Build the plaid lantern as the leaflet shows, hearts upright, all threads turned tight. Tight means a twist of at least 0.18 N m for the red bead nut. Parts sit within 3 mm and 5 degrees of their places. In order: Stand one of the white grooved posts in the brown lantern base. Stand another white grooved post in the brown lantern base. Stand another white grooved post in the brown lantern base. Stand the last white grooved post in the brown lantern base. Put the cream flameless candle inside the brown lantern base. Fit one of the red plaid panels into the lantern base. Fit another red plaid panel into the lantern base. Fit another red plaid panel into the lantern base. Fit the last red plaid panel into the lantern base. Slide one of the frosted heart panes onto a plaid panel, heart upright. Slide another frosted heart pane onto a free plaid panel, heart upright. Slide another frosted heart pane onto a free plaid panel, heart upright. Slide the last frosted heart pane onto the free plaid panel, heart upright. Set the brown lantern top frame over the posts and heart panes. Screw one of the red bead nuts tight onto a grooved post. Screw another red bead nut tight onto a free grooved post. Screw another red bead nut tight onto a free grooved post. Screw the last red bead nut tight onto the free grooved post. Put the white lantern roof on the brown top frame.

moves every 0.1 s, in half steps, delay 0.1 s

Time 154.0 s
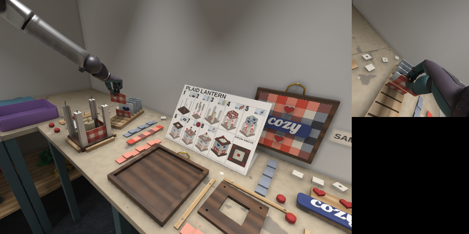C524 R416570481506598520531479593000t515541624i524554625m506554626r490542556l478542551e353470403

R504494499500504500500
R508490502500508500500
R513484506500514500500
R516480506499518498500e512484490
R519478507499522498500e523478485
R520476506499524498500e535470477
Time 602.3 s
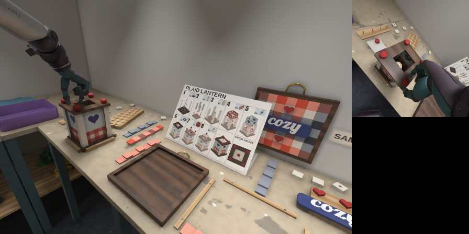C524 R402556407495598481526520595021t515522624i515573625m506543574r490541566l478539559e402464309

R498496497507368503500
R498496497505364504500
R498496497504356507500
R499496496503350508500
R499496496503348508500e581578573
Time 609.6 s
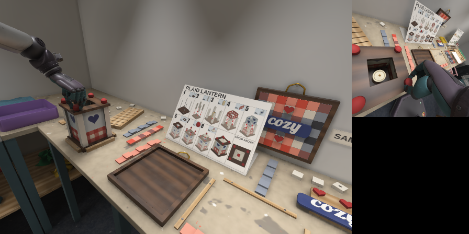C524 R402562407490599500599510502008t516531624i515564625m507545563r490543556l478542551e372476319

R501496494498564501500
hold
hold
hold
hold
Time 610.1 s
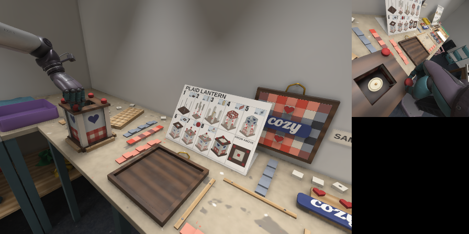C524 R402562408491599503595510469008t513531624i516564625m507545563r490543556l478542551e370483326

R502496492501516502500
R501496490501534502500
R501496490500548500500
R499496491498550501500
R499496491498536501500t510541478
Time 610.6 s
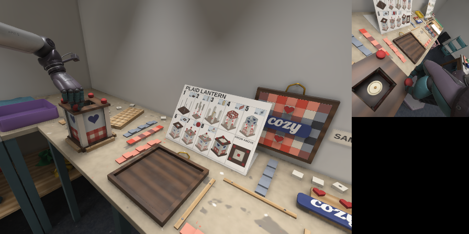C524 R402562407492599506588510453008t512531624i516563625m507545563r490543556l478542551e371485328

hold
hold
hold
hold
R498498494501526502500
R498498494501546502500t512542478i508461478
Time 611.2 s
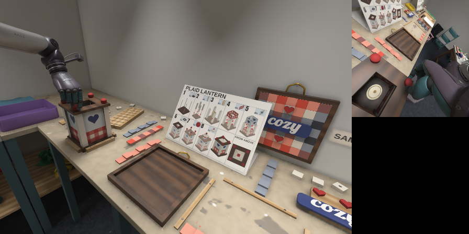C524 R402562407492600506581510443008t512531624i516563625m507545563r490543556l478542551e371488331

R498498494501546502500
R498496494499530503500
hold
hold
hold
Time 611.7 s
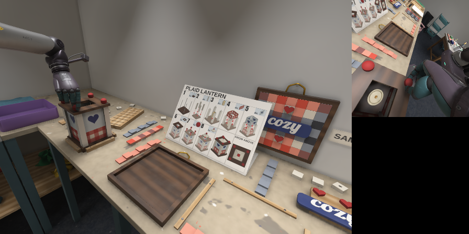C524 R402562407494599508567510426008t512531624i516563624m507545563r490543556l478542551e373491335

hold
Rt513542477
hold
hold
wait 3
R499496496500520500500
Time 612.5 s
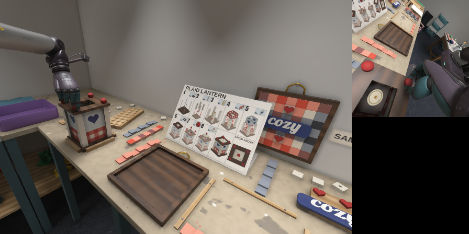C524 R402562407493599508566510426008t513531624i516563624m507545563r490543556l478542551e373491335

R499496496500536500500t513542477i508461479
R499498496501536502500
hold
R500496493501510502500
Rt514543476
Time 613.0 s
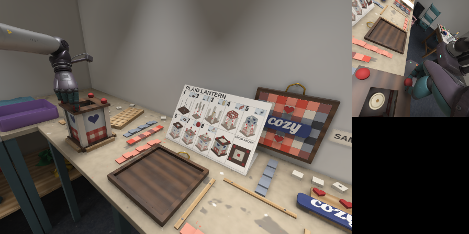C524 R402562407495599509553510416008t513530624i516563625m507545563r490543556l478542551e375494338

hold
hold
hold
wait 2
R499498496501518502500
R499498496501534502500
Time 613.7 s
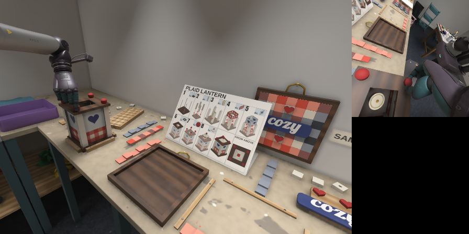C524 R402562407495599509553510416009t514530624i516563625m507545563r490543556l478542551e375494338

R501498494501534502500
hold
R501496494
Rt515543476i508462480
hold
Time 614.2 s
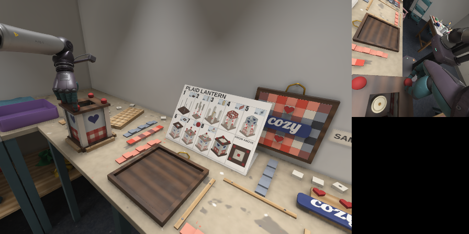C524 R402562407497599510539510409009t513530624i516563625m507545563r490543556l478542551e377495340

hold
hold
hold
hold
hold
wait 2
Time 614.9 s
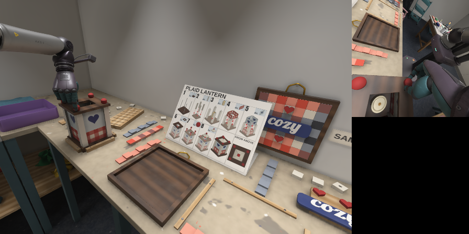C524 R402562407497599510539510409009t515530624i516563624m507545563r490543556l478542551e377495340

Rt508524491i503479492
Rt499500500i500499500
Rt500498500i500502500
Rt500497499i500505500
Rt501491499i500510500m500500502r500499502l500499501
Ri500510501m500500506r500497503l501497503
Rt501495500i500504500m500498507r500499505l501498505
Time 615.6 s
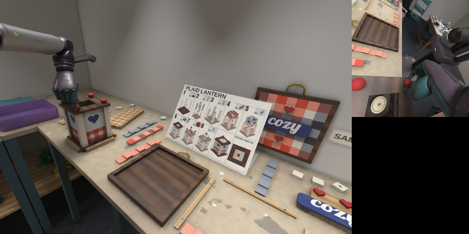C524 R402562407496599510538511408021t515522624i515571625m507545564r490542557l478541551e377495340

Rt501500500m499499507r500499503
Rt500502501i500499500m499500505r500500502l500500502
Rr500500502l500500502
Rm500500502r500500502
Rr500500502
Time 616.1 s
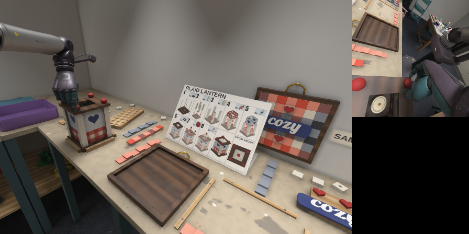C524 R402562407496599510538511408023t515520625i515573625m506544573r490541562l478539557e377495340

R501488497r500500502l501500502
R501474497r500500502
R501458497r500500502
R501448497l500500501
R499454496r500499501
R499470496
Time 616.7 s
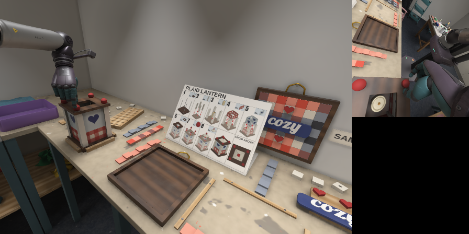C524 R402557407496599510538511408023t515521625i515573625m506543574r490541565l479539559e378494339

hold
hold
hold
hold
R471492507501476502500t500498500i500502500
R442486517501450502500
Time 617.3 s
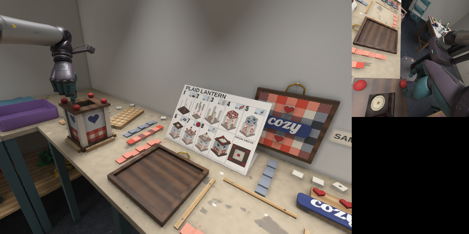C524 R402553407496599510538511408023t515521625i515573625m506543574r490540566l479539559e378493339

R409480526504422502500
R394478531504406502500e443496471
R385476532505398504500e442494466
R383476536503396505500e449496469
R385480539502394503500e456500474
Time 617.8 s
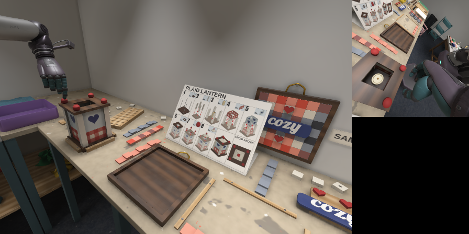C524 R386550412489599508577513438025t515519625i515575625m506543574r490540566l479539559e370492334

R392490547501394502500
R411514561501394494500
R432542575502396489500
R459574591504398481500
R480596604508398476500
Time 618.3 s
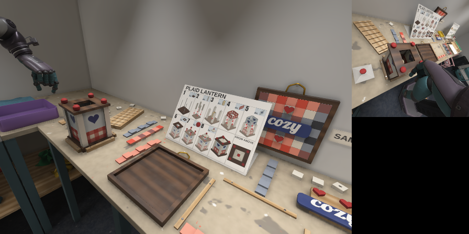C524 R365550423487599499599513506025t515519625i515575625m506543574r490540566l479539559e363494331

R494612611513400472500
R498620614519400474500
R502622613522402476500
R503618608526404478500
R506598589523420485500
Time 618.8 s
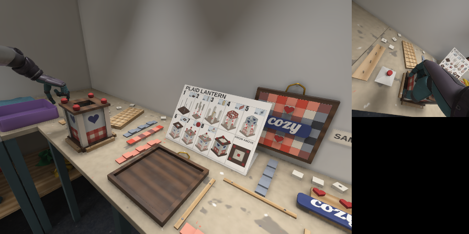C524 R363572445505600504572494569026t515519625i515575625m506543574r490540566l479539559e360504336

R504574564520440490500
R505546540514462496500
R503528522509478499500
R505514511506488501500
R503506505
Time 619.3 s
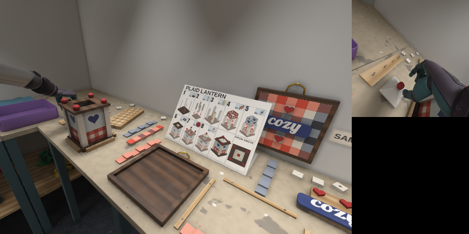C524 R363587459508598518537481591026t515519625i515575625m506543574r490540566l479539559e362510341

R503502501503498501500
hold
hold
hold
hold
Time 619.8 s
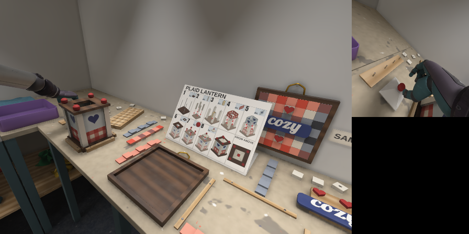C524 R363588460507598519535479591026t515519625i515575625m506543574r490540566l479539559e363510342

R502508499
R502520499
R503532501
R503538501500502500500
R503540501
R502538499
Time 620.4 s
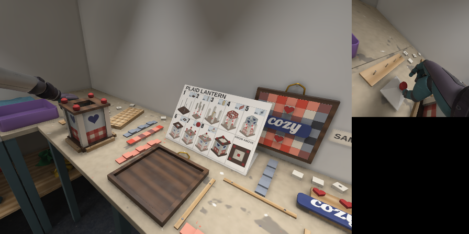C524 R364592461507598519535479591026t515519625i515575625m506543574r490540566l479539559e363513343

R501532497
R499524496
hold
hold
R501500497
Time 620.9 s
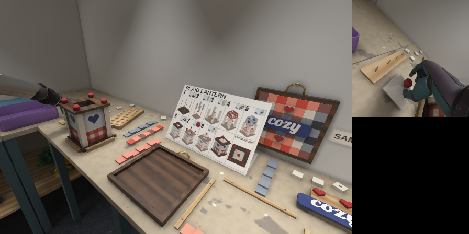C524 R364599461507598519536479591026t515519625i515575625m506543574r490540566l479539559e362518344

hold
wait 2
Rt500506500i500496500
R501496497
Rt500506500i500496500
Rt500505500i500496500
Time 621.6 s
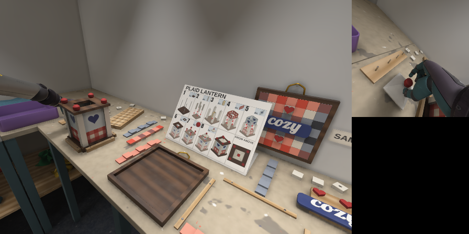C524 R364599461507598519536479591020t515523625i515573625m506543574r490540566l479539559e362518344

Rt500505500i500496500
Rt500505500i500496500
Rt500500499i500496500
Ri500496500
Rt500501500i499500500
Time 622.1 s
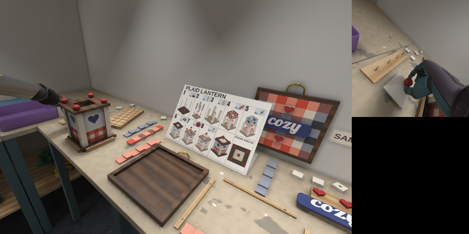C524 R364599461507598519536479591012t515529625i516568625m506543574r490540566l479539559e362518344

R501498497t500508498i500494498m500500499l500500499
Rt501515496i501488496m500500497r500500497l500500497
Rt501518495i502484495l501500497
Rm500500497r500500497
Rm500500497r500500497l501501498
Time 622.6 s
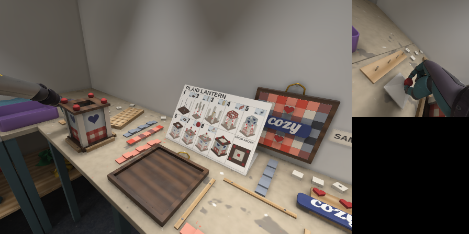C524 R364599461507598519536479591009t515530624i515566625m506543572r491540563l479539557e362518344

Rm500500497l501501498
Rm500500497r500500497l500500498
Rm500500497r500500497l500500498
hold
R501498497m500500497r499501498l500501498
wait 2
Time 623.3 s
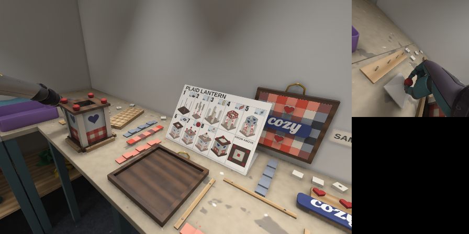C524 R364599461507598519536480591009t515531624i515566625m506543565r490540558l479540552e362518344

Rm500501498r500501499l500501499
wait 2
R501492497m500501500r500501499
R501482497
R501466497
R501446497
R499438496
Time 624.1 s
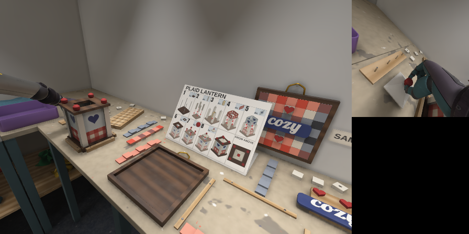C524 R364597461507598519536479591010t515531624i515566625m506545563r490542556l478541551e362516344

R501442497
R501456497
R501470497
hold
R501490497
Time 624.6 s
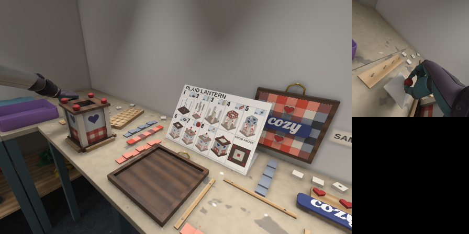C524 R364588461507598519536479591010t515531624i515566625m506545563r490542556l478541551e363511342

hold
R499494498
hold
hold
hold
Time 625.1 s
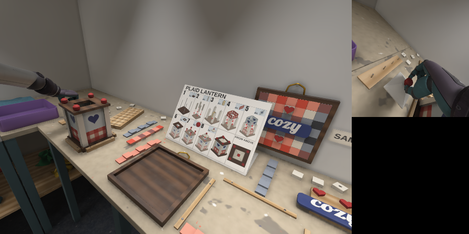C524 R364586461507598519536479591010t515531624i515566625m506545563r490542556l478541551e364510342

hold
R502460496
R505422492
R510382486
R521364477
R533356466
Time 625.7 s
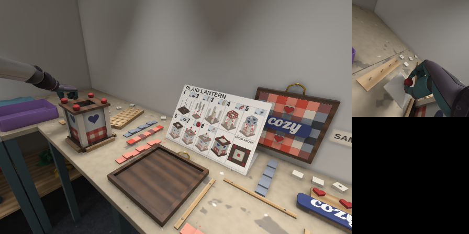C524 R364577461507598519536479591010t515531624i515566625m506545563r490542556l478541551e365505340

R545356456498498501500
R553360449
R558364443497498502500
R564374437496498501500
R573386429496498501500
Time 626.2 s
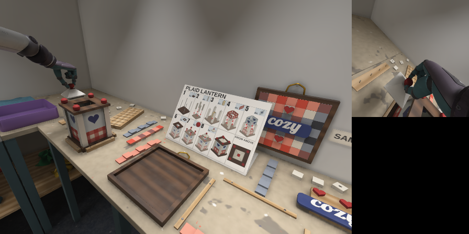C524 R373549453507598519535480592010t515531624i515566625m506545563r490542556l478541551e373486330

R586424415496498501500
R596464406497498502500
R601514403497496502500
R596548409497496502500
R569562431
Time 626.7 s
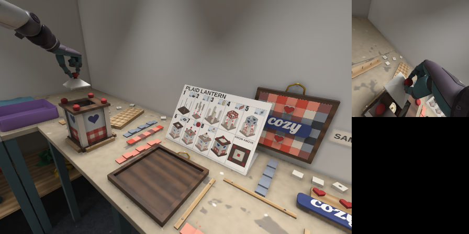C524 R390536437505598517534482593010t515531624i515566625m506545563r490542556l478541551e383470315

R539560458
R517544479
R506530491
R503514493
R501506494
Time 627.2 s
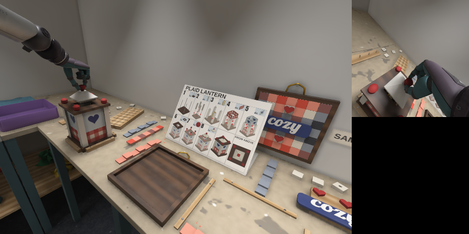C524 R399547428504599516532484593010t515531624i515566625m506545563r490542556l478541551e387467311

hold
hold
hold
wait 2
R498502501492502498500
R497506502486504497500
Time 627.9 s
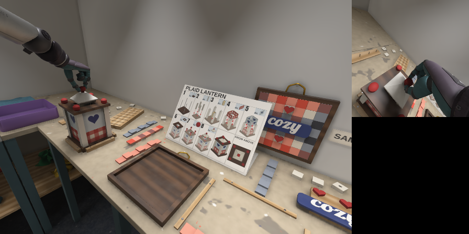C524 R399548428505599515533484593010t515531624i515566625m506545563r490542556l478541551e386467311

R497512502
R500512500493502500500
R501510497
hold
R500500500
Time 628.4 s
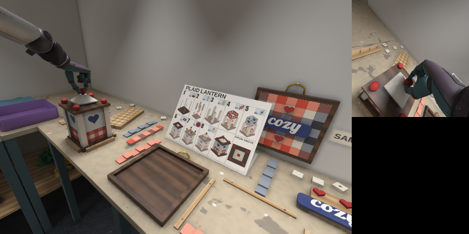C524 R399550429506599509534490593010t515531624i515566625m506545563r490542556l478541551e386469314

R499500503
R499498506
R499498506
R500498500504500499500
R501500494507500500500
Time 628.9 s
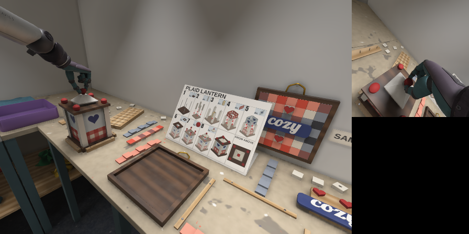C524 R399551430505599509534490593010t515531624i515566625m506545563r490542556l478541551e386469315

R501504490510500501500
R501506487513500501500
R501508487
R501506490
R501506494
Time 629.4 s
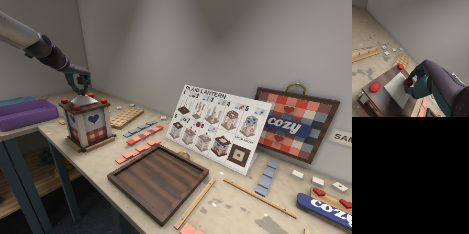C524 R399552428505599515534484593010t515531624i515566625m506545563r490542556l478541551e385468313

R499504496
R499504496
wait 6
R501500497t500508498i501492498
R501498497t500499500i500499500
Rt500498500i500502500
R501496497t500496500i500504500
R501482497t500489500i500509500m500499503r500499502l500499501
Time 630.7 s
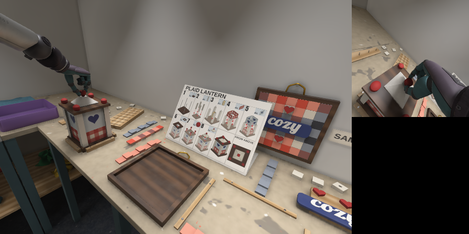C524 R399553428505599516534484593013t515529624i515568625m506545563r490542556l478541551e384468313

R501462497t500489500i500509500m500499507r500497503l501497503
R501434497t500493500i500504500m500498507r500499506l500498505
R501416497m500499507r500500504l500499503
R501414497r500499503l500500502
R501428497m500501503r500500502l501500502
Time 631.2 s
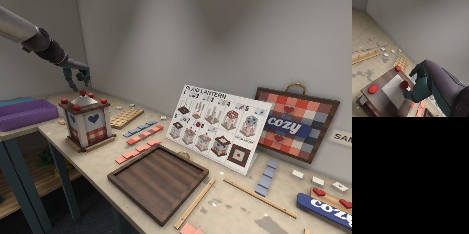C524 R399545428505599516534483593026t515518624i515575625m506543571r490540561l478539556e386466310

R501452497r500500502
Rm500500501r500500502
Rm500500501r500500502l500500502
hold
Rr500501502
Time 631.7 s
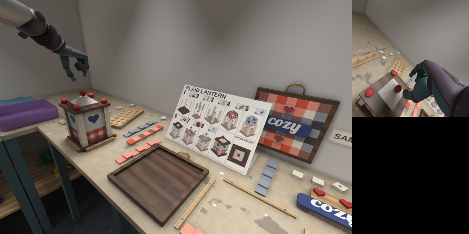C524 R399535428505599516534484593026t515518624i515575625m506544574r490540565l479539558e388465308

Rl500500501
hold
hold
hold
hold
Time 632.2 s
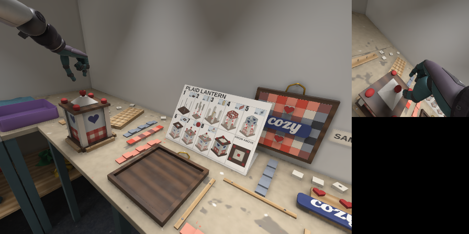C524 R399535428505599516534484593026t515518624i515575625m506544574r490541566l479539560e388465308

hold
hold
hold
hold
hold
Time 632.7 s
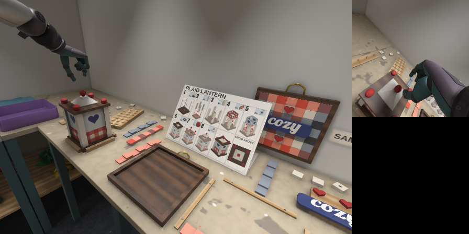C524 R399535428505599516534484593026t515518624i515575625m506544574r490541566l479539560e388465308

done
